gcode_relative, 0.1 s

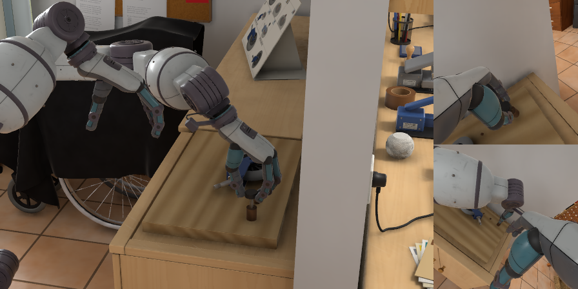R 647 -250 260, 0 0 -100, 100 0 0, 119, tips 21 -14 152, 30 130 154, 6 130 155. L 924 -230 99, 0 0 -100, -98 17 0, 23, tips 21 -35 153, 30 -79 155, 6 -77 155. Camera 984 -1634 916, -9 89 -45, 100 10 0

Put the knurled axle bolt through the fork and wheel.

T2 G91 G1 X0.0 Y0.1 Z9.2 A0.0 B0.0 C0.0 S7.7
T2 M100 (thumb) 0.5 -1.4 0.0
T2 M100 (index) 0.3 1.2 0.4
